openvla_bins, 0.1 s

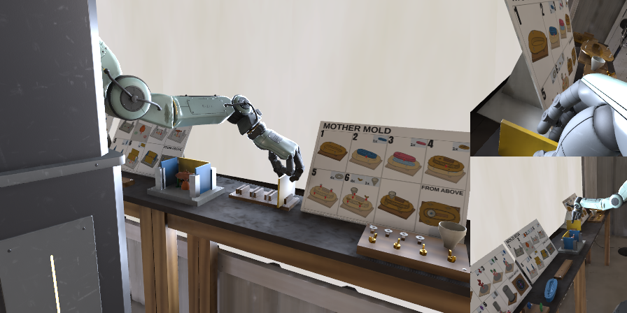R 166 56 1050, 19 85 49, 86 9 -50, 22, tips 19 36 148, 31 76 150, 8 76 150, -13 48 80. Base. Camera 402, 1 -97 -23

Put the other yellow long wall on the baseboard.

128 128 128 128 128 128 32 128 130 128 128 126 128 128 126 128 128 128 128 128 128 128
